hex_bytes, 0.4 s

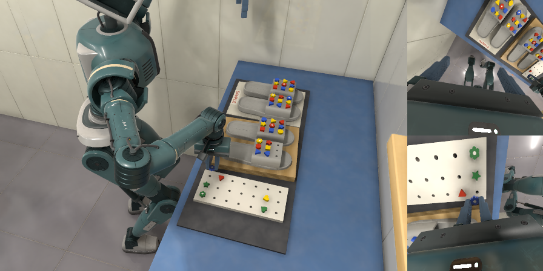R 16 902 773, -1 100 1, -99 -1 15, 18. L 133 588 1280, 0 100 0, 9 0 -100, 110. Base. Camera 971, -1 70 71, 100 1 0

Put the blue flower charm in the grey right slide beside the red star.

66E52B60B80780CA4BE10800800800800800800000800800800
